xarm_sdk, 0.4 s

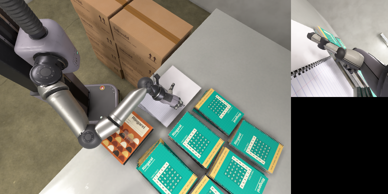R 597 -257 889, 36 -19 -91, 81 -43 41, 25, tips 99 7 51, 17 57 105, 4 34 54, -8 31 49. Camera 416 -447 1575, 5 33 -94, 100 -7 3
arm.set_servo_cartesian([597.1, -257.0, 889.4, 156.0, -0.1, 62.2])
arm.set_gripper_position(267)
arm.move_thumb(98.7, 7.2, 51.4)
arm.move_index(17.3, 56.7, 105.1)
arm.move_middle(4.3, 33.7, 53.8)
arm.move_ring(-8.4, 31.2, 49.3)

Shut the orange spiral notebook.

arm.set_servo_cartesian([596.7, -257.3, 877.1, 155.9, -0.2, 62.2])
arm.set_gripper_position(268)
arm.move_thumb(98.7, 7.1, 51.2)
arm.move_index(17.3, 57.3, 105.2)
arm.move_middle(4.3, 33.2, 54.2)
arm.move_ring(-8.5, 31.2, 49.2)
